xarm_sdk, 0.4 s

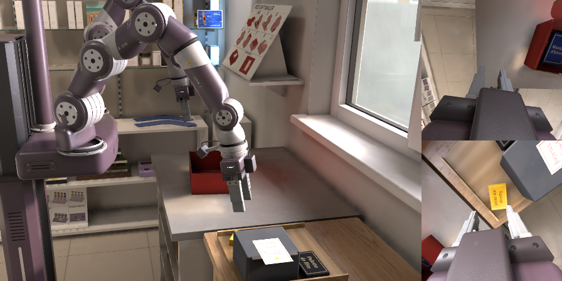R 453 -401 113, 17 -9 -98, -49 -87 0, 59. L 409 233 162, 18 -2 -98, -13 -99 0, 30. Base. Camera 178 -1361 598, 19 93 -31, 98 -20 1
right.set_servo_cartesian([453.2, -401.3, 113.4, -179.9, -10.9, -29.2])
right.set_gripper_position(532)
left.set_servo_cartesian([408.9, 233.4, 162.2, -179.9, -10.2, -7.2])
left.set_gripper_position(267)
base.move(0.0, 0.0, 0.0)

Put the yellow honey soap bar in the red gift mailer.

right.set_servo_cartesian([461.0, -426.9, 81.3, -180.0, -11.3, -32.7])
left.set_servo_cartesian([409.4, 233.1, 161.6, -179.9, -10.1, -7.2])
base.move(0.0, -0.1, 0.0)
